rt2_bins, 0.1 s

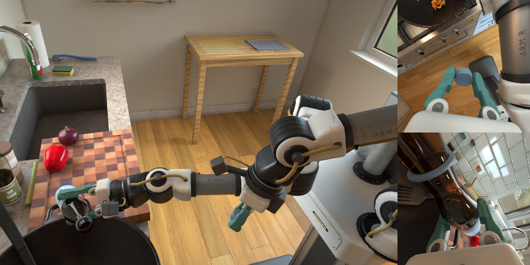R 743 -29 216, 99 -4 -15, 13 -34 93, 46. L 422 110 273, 25 -5 -97, -65 -75 -13, 28. Camera 629 392 715, -28 -75 -60, -95 28 9

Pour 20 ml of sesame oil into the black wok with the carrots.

0 128 127 127 116 123 128 127 128 128 128 128 128 128 254
